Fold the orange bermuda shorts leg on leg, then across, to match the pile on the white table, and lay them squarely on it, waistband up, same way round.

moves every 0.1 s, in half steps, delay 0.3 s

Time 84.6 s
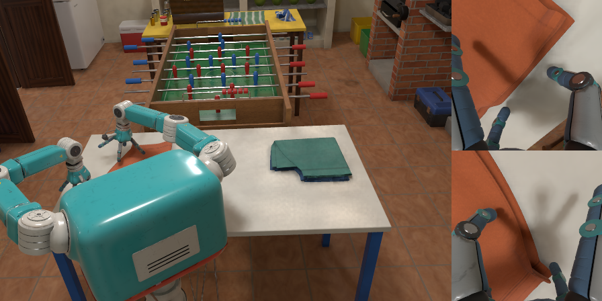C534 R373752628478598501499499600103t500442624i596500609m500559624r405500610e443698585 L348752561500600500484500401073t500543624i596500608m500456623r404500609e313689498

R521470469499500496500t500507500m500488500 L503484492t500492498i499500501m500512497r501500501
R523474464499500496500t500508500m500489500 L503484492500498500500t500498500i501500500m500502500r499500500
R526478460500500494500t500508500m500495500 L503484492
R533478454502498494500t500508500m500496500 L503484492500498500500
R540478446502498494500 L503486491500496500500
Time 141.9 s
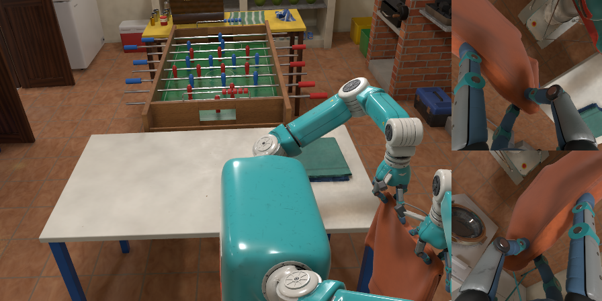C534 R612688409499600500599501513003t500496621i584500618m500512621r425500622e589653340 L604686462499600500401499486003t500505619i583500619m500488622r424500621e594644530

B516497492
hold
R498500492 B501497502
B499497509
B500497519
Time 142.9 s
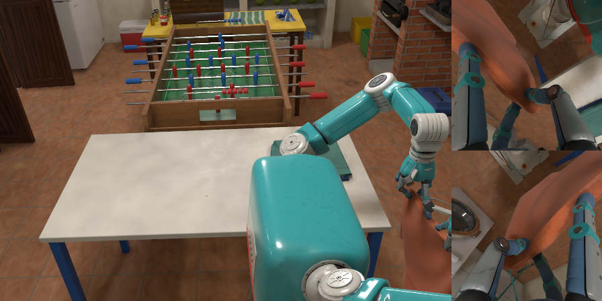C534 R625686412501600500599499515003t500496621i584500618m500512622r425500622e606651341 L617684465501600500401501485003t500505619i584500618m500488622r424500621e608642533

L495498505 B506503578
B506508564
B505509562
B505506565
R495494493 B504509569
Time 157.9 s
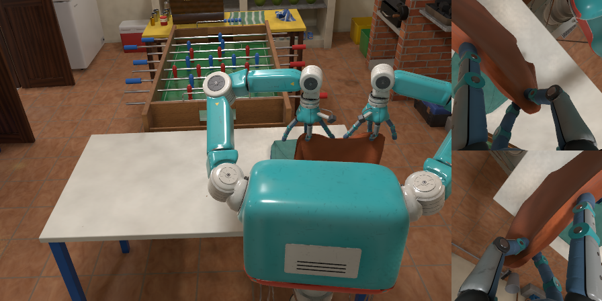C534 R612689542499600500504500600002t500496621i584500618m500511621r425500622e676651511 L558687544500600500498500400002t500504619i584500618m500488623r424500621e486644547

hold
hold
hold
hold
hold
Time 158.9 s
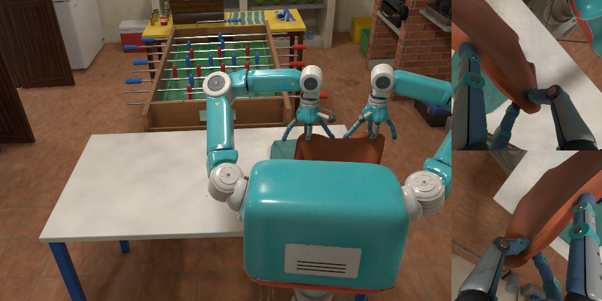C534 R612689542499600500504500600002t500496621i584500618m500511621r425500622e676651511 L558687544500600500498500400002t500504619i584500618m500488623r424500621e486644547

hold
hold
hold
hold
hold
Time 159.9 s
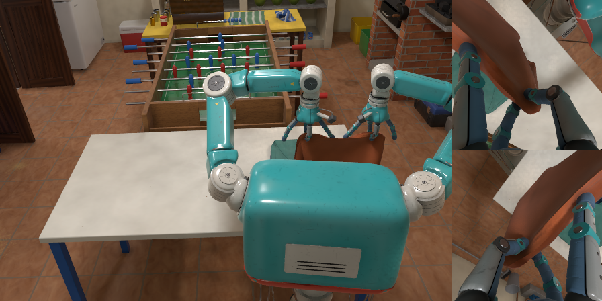C534 R612689542499600500504500600002t500496621i584500618m500511621r425500622e676651511 L558687544500600500498500400002t500504619i584500618m500488623r424500621e486644547

hold
hold
hold
hold
hold
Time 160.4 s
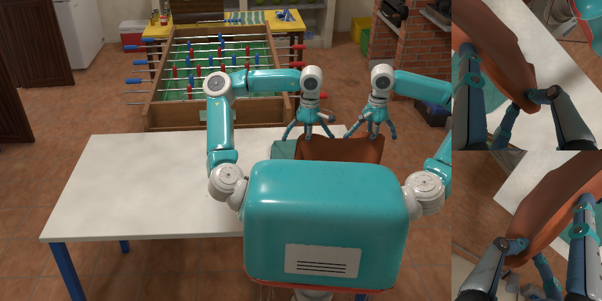C534 R612689542499600500504500600002t500496621i584500618m500511621r425500622e676651511 L558687544500600500498500400002t500504619i584500618m500488623r424500621e486644547

hold
hold
hold
hold
hold
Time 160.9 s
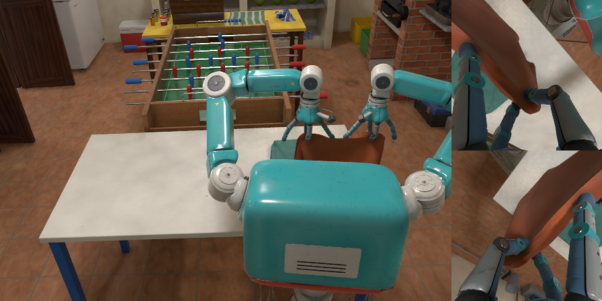C534 R612689542499600500504500600002t500496621i584500618m500511621r425500622e676651511 L558687544500600500498500400002t500504619i584500618m500488623r424500621e486644547

hold
hold
hold
hold
E500501
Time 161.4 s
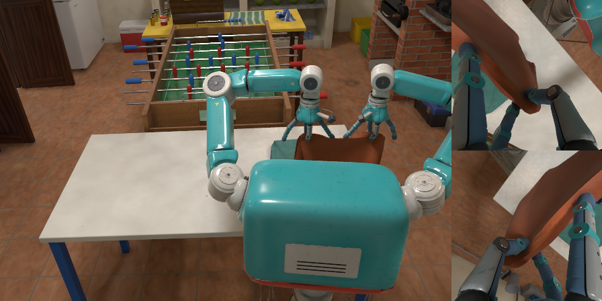C534 R612689542499600500504500600002t500496621i584500618m500511621r425500622e676651511 L558687544500600500498500400002t500504619i584500618m500488623r424500621e486644547

E497517
E492545
E487579
E483603
E481609
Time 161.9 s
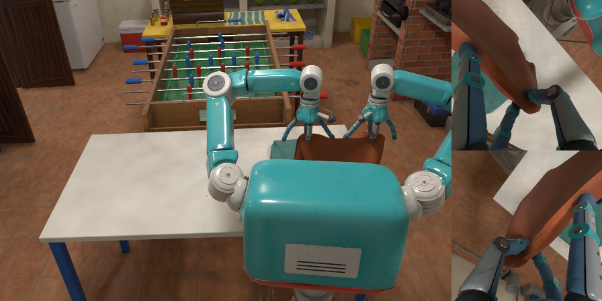C534 R612689542499600500504500600002t500496621i584500618m500511621r425500622e676651511 L558687544500600500498500400002t500504619i584500618m500488623r424500621e486644547

E484594
E489562
hold
hold
hold
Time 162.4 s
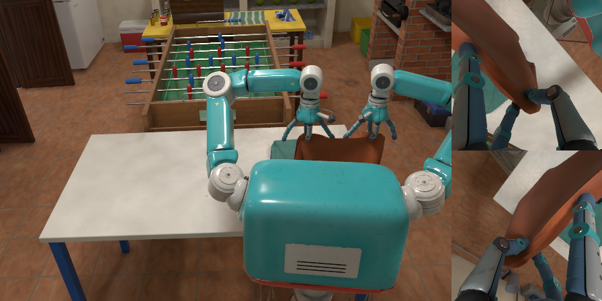C534 R612689542499600500504500600002t500496621i584500618m500511621r425500622e676651511 L558687544500600500498500400002t500504619i584500618m500488623r424500621e486644547

hold
hold
hold
hold
hold
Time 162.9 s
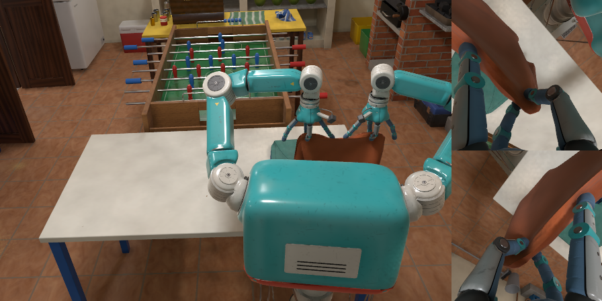C534 R612689542499600500504500600002t500496621i584500618m500511621r425500622e676651511 L558687544500600500498500400002t500504619i584500618m500488623r424500621e486644547

R501498493 L498498496500502500500
B492500511
B479500525
R496494488 B469499538
L493496486 B469500543
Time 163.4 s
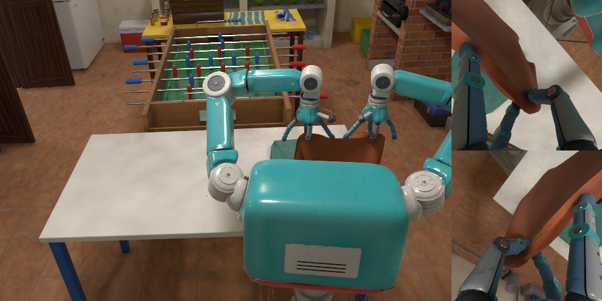C534 R612689542499600500504500600002t500496621i584500618m500511621r425500622e676651511 L558687544500600500497500400002t500504619i584500618m500488623r424500621e486644547

B481501534
B495502524
B502501528
B504501539
B505502553
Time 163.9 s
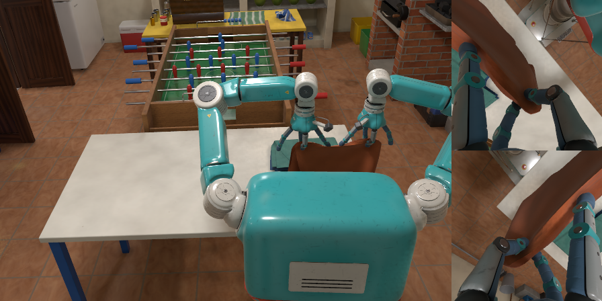C534 R605688531499600500496500600002t500496621i584500618m500511621r425500622e671651508 L551686529500600501504501400002t500504619i584500618m500488623r424500621e479644529

R500494483 B505503569
R497496492 L495496491 B505504579
B505509565
B506507562
B506505553
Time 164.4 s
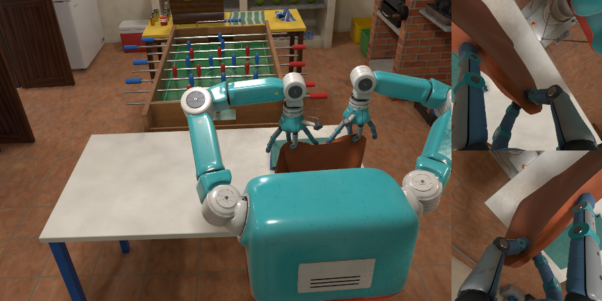C534 R595688539499600501481499598002t500496621i584500618m500511621r425500622e661651528 L542685528499600501520501402002t500504619i584500618m500488623r424500621e468644519

B505508540
L494498494 B504510528
B502511519
L498500500 B506512510
R506496494 B518513506
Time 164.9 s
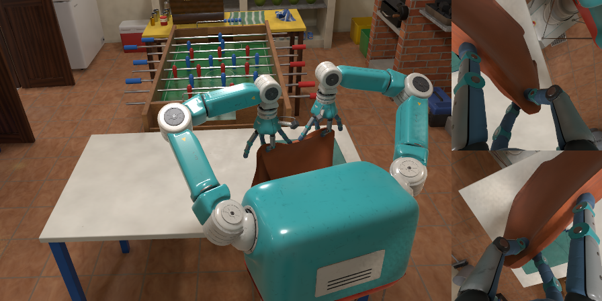C534 R572688550499600500460500591002t500496621i584500618m500511621r425500622e638652554 L523686528500600500541500409002t500504619i584500618m500488623r424500621e453646501

L494500498 B527513495
B527512482
R504502502 B517511479
hold
hold
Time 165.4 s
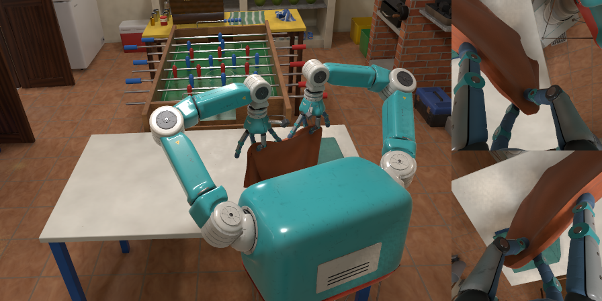C534 R562688557500600500453500588002t500496621i584500618m500511621r425500622e629652565 L515686532500600500547500412002t500504618i584500618m500488623r424500621e448646500

hold
hold
hold
hold
R498498494 L498500494 B500500500
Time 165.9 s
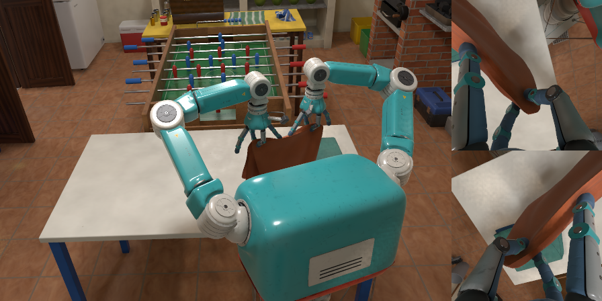C534 R565689560500600500457500590002t500496621i584500618m500511621r425500622e632652565 L516686537500600500544500410002t500504619i584500618m500488623r424500621e448646507

R498500498
hold
hold
hold
hold
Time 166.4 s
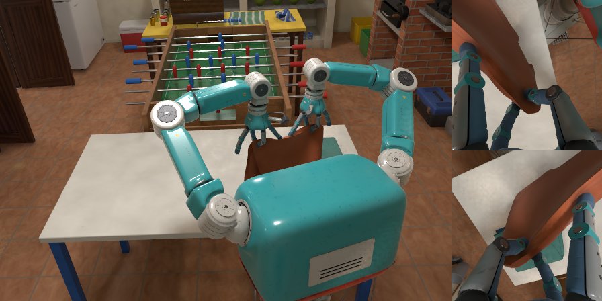C534 R565689559500600500457500590002t500496621i584500618m500511621r425500622e632652564 L517687536500600500543500410002t500504619i584500618m500488623r424500621e449646507

hold
hold
hold
hold
hold
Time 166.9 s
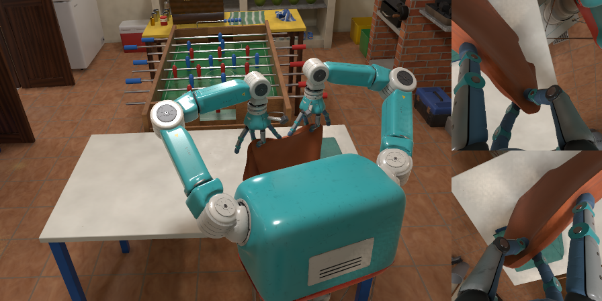C534 R565689560500600500457500590002t500496621i584500618m500511621r425500622e632652565 L516687537500600500544500410002t500504619i584500618m500488623r424500621e448646507

hold
Rm500461461
hold
hold
hold
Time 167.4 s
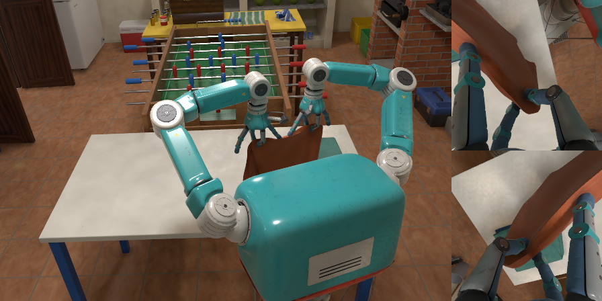C534 R565689560500600500457500590002t500496621i584500618m500511621r425500622e632652565 L516687537500600500544500410002t500504619i584500618m500488623r424500621e448646507

hold
hold
hold
hold
hold
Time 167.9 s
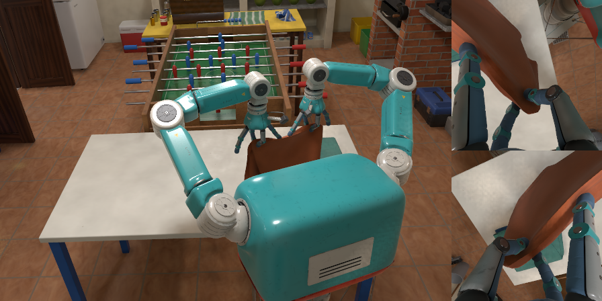C534 R565689560500600500457500590002t500496621i584500618m500511621r425500622e632652565 L516687537500600500544500410002t500504619i584500618m500488623r424500621e448646507

hold
hold
hold
hold
hold
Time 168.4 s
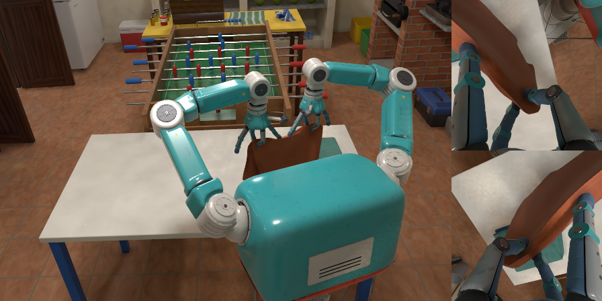C534 R565689560500600500457500590002t500496621i584500618m500511621r425500622e632652565 L516687537500600500544500410002t500504619i584500618m500488623r424500621e448646507

hold
hold
hold
hold
hold
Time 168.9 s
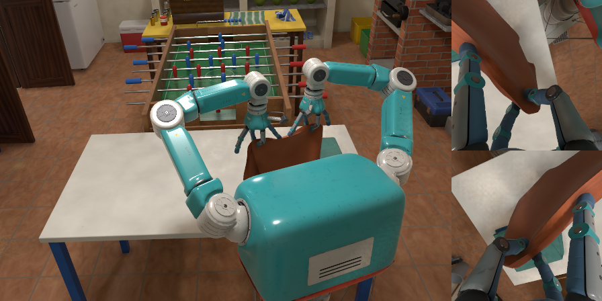C534 R565689560500600500457500590002t500496621i584500618m500511621r425500622e632652565 L516687537500600500544500410002t500504619i584500618m500488623r424500621e448646507

hold
hold
hold
hold
hold
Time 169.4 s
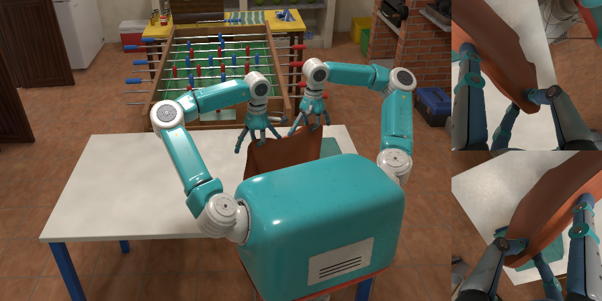C534 R565689560500600500457500590002t500496621i584500618m500511621r425500622e632652565 L516687537500600500544500410002t500504619i584500618m500488623r424500621e448646507

hold
hold
hold
hold
hold
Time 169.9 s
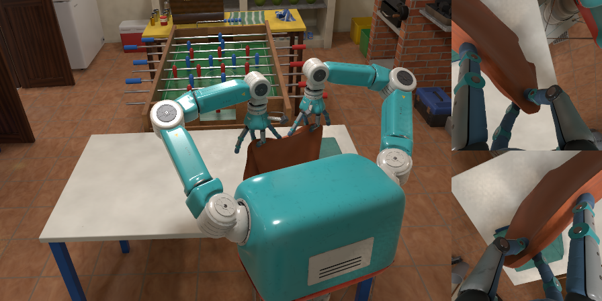C534 R565689560500600500457500590002t500496621i584500618m500511621r425500622e632652565 L516687537500600500544500410002t500504619i584500618m500488623r424500621e448646507

hold
hold
hold
hold
hold
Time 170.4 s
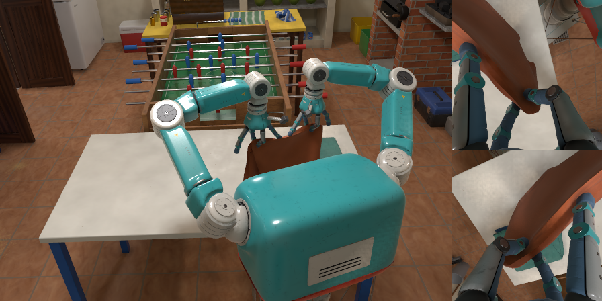C534 R565689560500600500457500590002t500496621i584500618m500511621r425500622e632652565 L516687537500600500544500410002t500504619i584500618m500488623r424500621e448646507

hold
hold
hold
hold
hold
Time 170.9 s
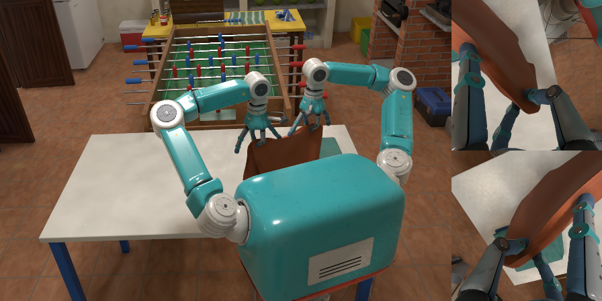C534 R565689560500600500457500590002t500496621i584500618m500511621r425500622e632652565 L516687537500600500544500410002t500504619i584500618m500488623r424500621e448646507

hold
B501500498
B503500488
B507500472
L502498492 B511499453
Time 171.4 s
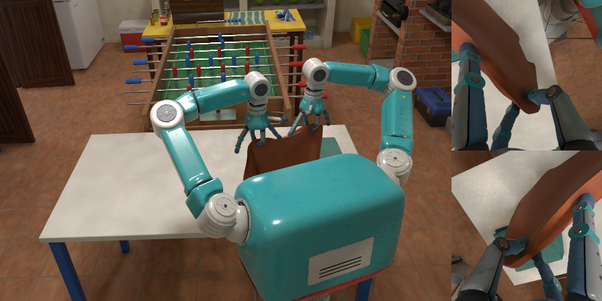C534 R565689560500600500457500590002t500496621i584500618m500511621r425500622e632652565 L516687537500600500544500410002t500504619i584500618m500488623r424500621e448646507

B516498438
R525490473 L525488473 B517497424
R517494487 B512497411
R503496490 B511498407
B519495407
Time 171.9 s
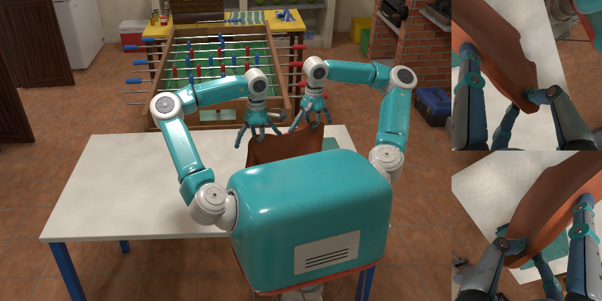C534 R569690565500600499464501593002t500496621i584500618m500511621r425500622e640652562 L519687546501600499537499407002t500504619i584500619m500488623r424500621e452644520

B528491414
R508512531496502501500 B519495447
B509496469
R476492495 L473496499 B505494490
hold
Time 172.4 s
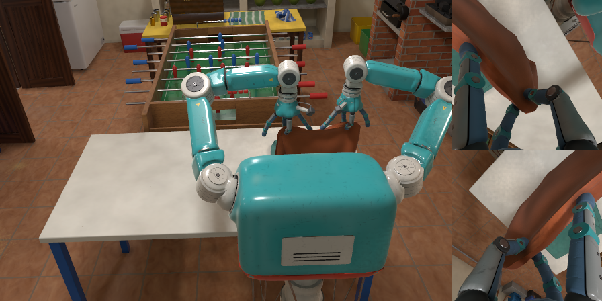C534 R600688560498600501492499600002t500496621i584500618m500511621r425500622e663652541 L546686555499600501508501400002t500504619i584500618m500488623r424500621e471644554

L520498500
hold
hold
hold
R505496496500500500500
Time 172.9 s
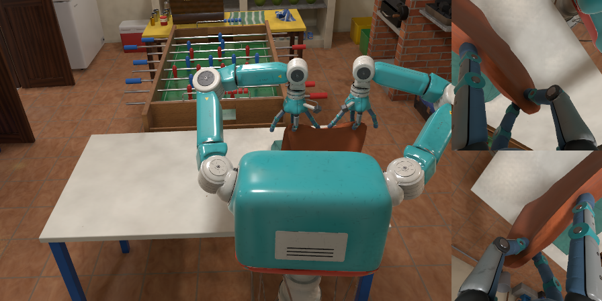C534 R602690562499600500499500600002t500496621i584500618m500511621r425500622e667653536 L549687561499600500502500400002t500504619i583500619m500488623r424500621e477645563

hold
hold
hold
hold
B500500500
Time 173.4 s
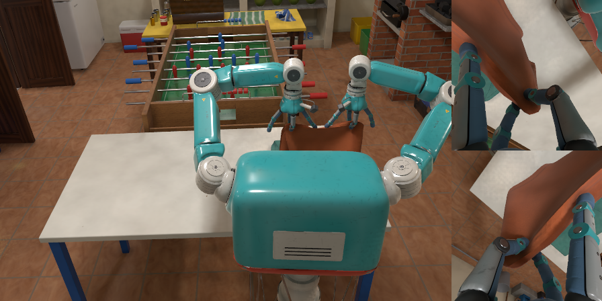C534 R600689562500600499498501600002t500496621i584500618m500511621r425500622e666653537 L547687561500600500503500400002t500504619i583500619m500488623r424500621e476645562

R499498498 L499498498
hold
hold
hold
hold
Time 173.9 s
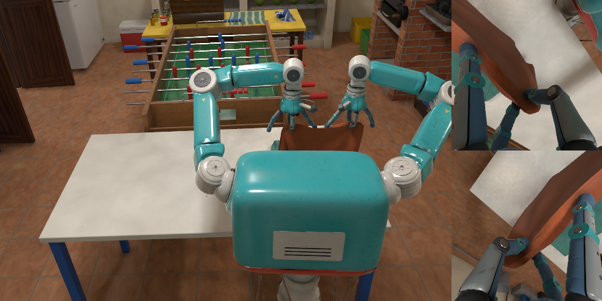C534 R600690562500600499498501600002t500496621i584500618m500511621r425500622e666653537 L547687561500600500503500400002t500504619i583500619m500488623r424500621e476645562

hold
hold
hold
hold
hold
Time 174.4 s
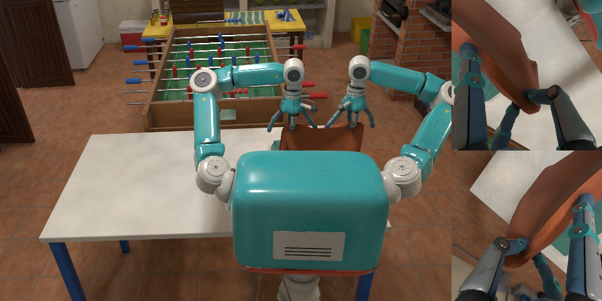C534 R600690562500600499498501600002t500496621i584500618m500511621r425500622e666653537 L547687561500600500503500400002t500504619i583500619m500488623r424500621e476646562

hold
hold
E502488
E508461
E514427
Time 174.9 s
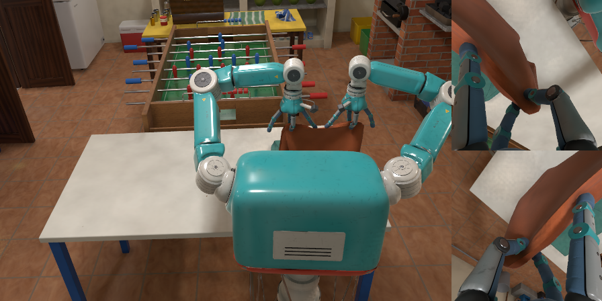C534 R600690562500600499498501600002t500496621i584500618m500511621r425500622e666653537 L547687561500600500503500400002t500504619i583500619m500488623r424500621e476645562

E520397
E523382
E523385
E519407
E512441
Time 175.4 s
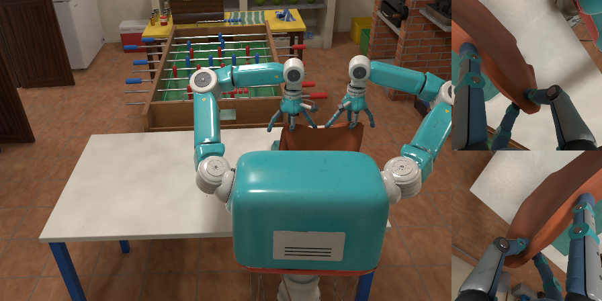C534 R600690562500600499498500600002t500496621i584500618m500511621r425500622e666653537 L547687561500600500503500400002t500504619i583500619m500488623r424500621e476645562

hold
hold
hold
hold
hold
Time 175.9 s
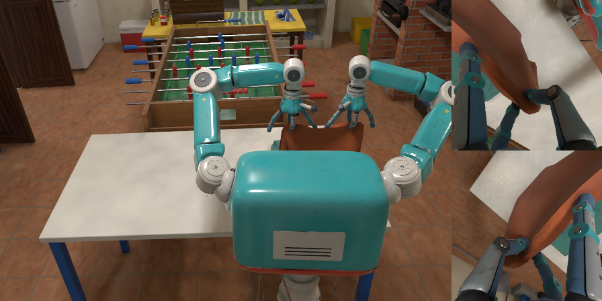C534 R600690562500600499498501600002t500496621i584500618m500511621r425500622e666653537 L547687561500600500503500400002t500504619i583500619m500488623r424500621e476645562

hold
hold
hold
hold
hold
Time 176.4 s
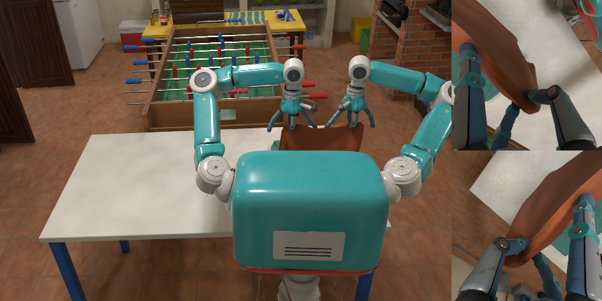C534 R600690562500600499498501600002t500496621i584500618m500511621r425500622e666653537 L547687561500600500503500400002t500504619i583500619m500488623r424500621e476645562

hold
hold
hold
hold
hold
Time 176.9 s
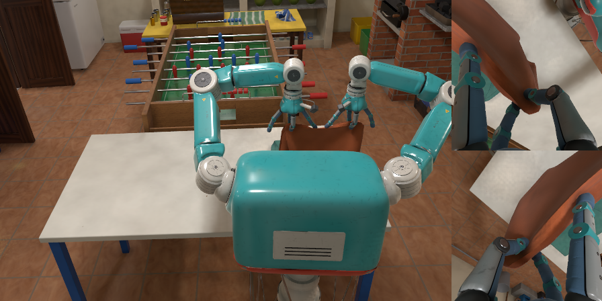C534 R600690562500600499498501600002t500496621i584500618m500511621r425500622e666653537 L547687561500600500503500400002t500504619i583500619m500488623r424500621e476645562

hold
hold
hold
hold
hold
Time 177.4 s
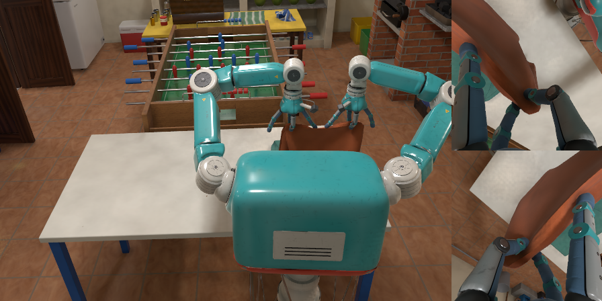C534 R600690562500600499498501600002t500496621i584500618m500511621r425500622e666653537 L547687561500600500503500400002t500504619i583500619m500488623r424500621e476645562

hold
hold
hold
hold
hold
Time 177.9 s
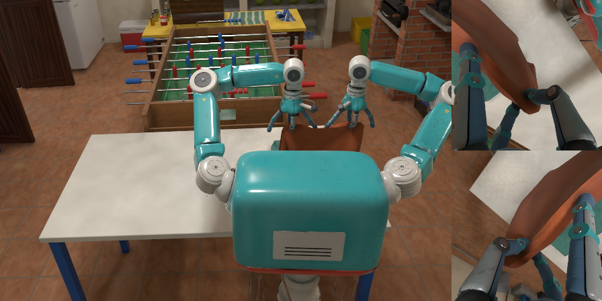C534 R600690562500600499498501600002t500496621i584500618m500511621r425500622e666653537 L547687561500600500503500400002t500504619i583500619m500488623r424500621e476645562

hold
hold
R502498487 L500498485
R505498476 L501500477
R507500473 L504500472
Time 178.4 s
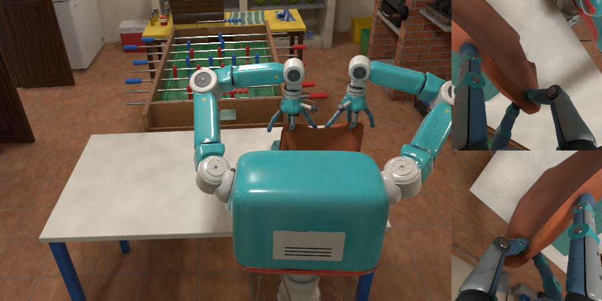C534 R600690562500600499498501600002t500496621i584500618m500511621r425500622e666653537 L547687561500600500503500400002t500504619i583500619m500488623r424500621e476645562

R505500476 L503502474
R506502479 L502502479
R507502481 L503502480
R506502484 L503504482
R506502486 L502504485
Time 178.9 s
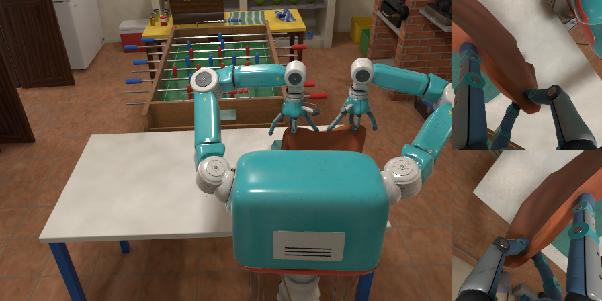C534 R602690558499600500498500600002t500496621i584500618m500511621r425500622e668653535 L548688557500600500503500400002t500504619i583500619m500488623r424500621e477645562

R505502488501498498500 L500504487
R504504491 L501506489
R504504493 L500506492
R502504493 L498506494
R501504496 L499506496
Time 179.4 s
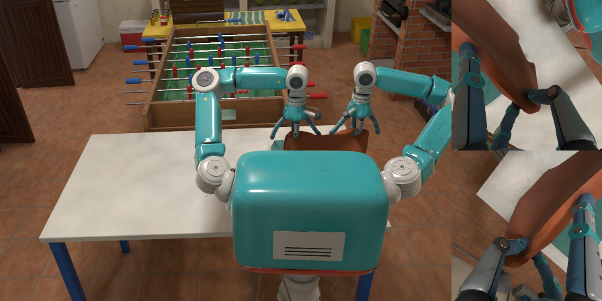C534 R603692554500600500498500600002t500496621i584500618m500511621r425500622e670653533 L549690553500600500503500400002t500504619i584500618m500488623r424500621e478645562

R501506498 L498506499
R503508503 L498508501
R502508506 L497508505
R501508510 L496510509
R500508515 L496510514
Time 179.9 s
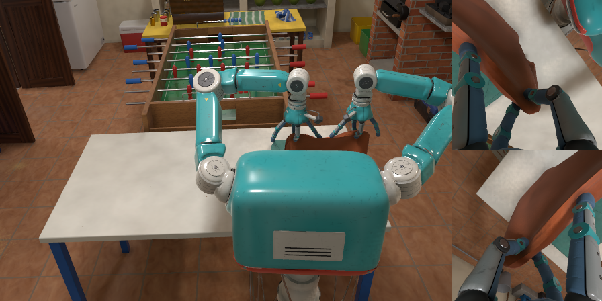C534 R603694553500600500497500600002t500496621i584500618m500511621r425500622e671654533 L550692552500600500503500400002t500504619i584500618m500488623r424500621e479646562

R501510516 L497512518
R501512516 L495512518
R499512519 L495512518
R499510519 L495512520
R501510518 L497512520
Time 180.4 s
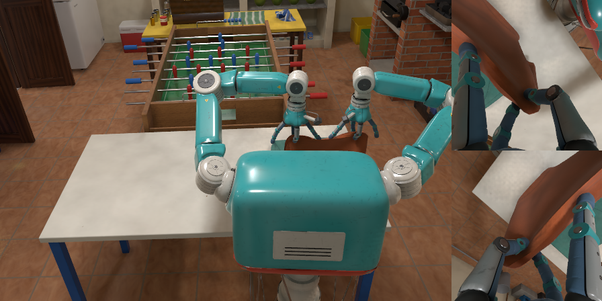C534 R603697557500600500497500600002t500496621i584500618m500511621r425500622e671656534 L550696556500600500503500400002t500504619i584500618m500488623r424500621e479648564

R501512518 L497512518
R501512516 L496512516
R500512515 L496514516
R500514515 L496516514
R501516516 L496516514
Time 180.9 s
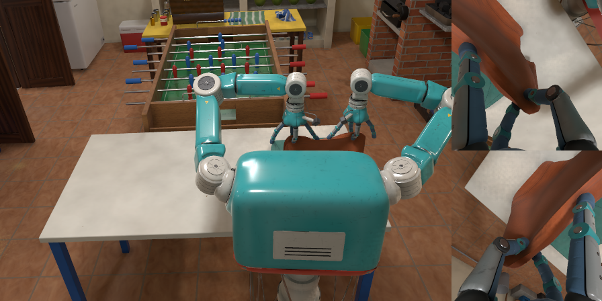C534 R603701562500600500497500600002t500496621i584500618m500511621r425500622e670659537 L550699561500600500503500400002t500504619i584500618m500488623r424500621e478651565

R501516516 L496516516e499510504
R501514516 L496516516
R503514516 L496514516
R501514516 L496514516
R501512516 L497512518
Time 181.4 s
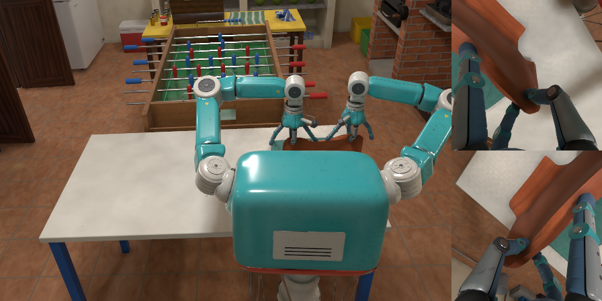C534 R603706567500600500497500600002t500496621i584500618m500511621r425500622e669661539 L549704565500600500503500400002t500504619i584500618m500488623r424500621e478654567

R501510516 L497510518
R501506518 L497508518
R502504520 L495506520
R502502520 L496504522
R500502521 L496502522
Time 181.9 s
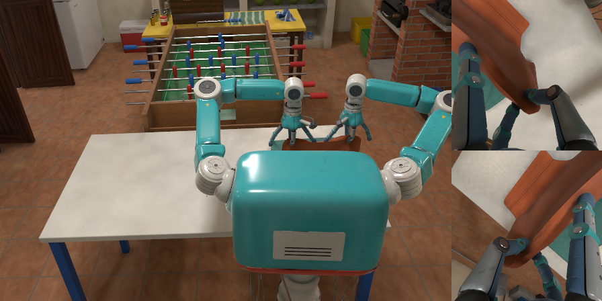C534 R603710571500600500497500600002t500496621i584500618m500511621r425500622e668664541 L549708570500600500503500400002t500504619i584500618m500488623r424500621e477656568

R500502523 L496502522
R502502522 L496502522
R502500522 L496502522
R501500525 L497502524
R501500525 L495502526
